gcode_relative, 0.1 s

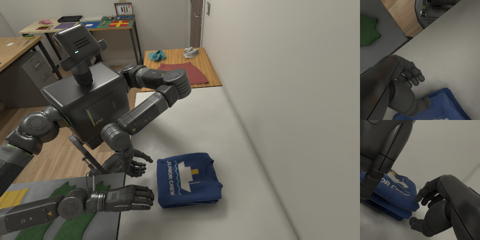R 494 -140 83, 45 46 -77, 54 55 64, 32, tips 15 24 124, 21 70 125, 4 71 125, -13 71 122, -27 73 109. L 393 -40 81, 50 50 -71, 50 50 71, 32, tips 15 -24 124, 21 -70 125, 4 -70 126, -13 -71 122, -28 -72 109. Base. Camera 734 -228 709, -44 54 -72, 79 61 -2

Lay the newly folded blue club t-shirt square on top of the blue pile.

T1 G91 G1 X-1.1 Y-1.4 Z6.3
T2 G91 G1 X-1.1 Y-1.4 Z4.7 A0.0 B0.0 C0.0 S32.0
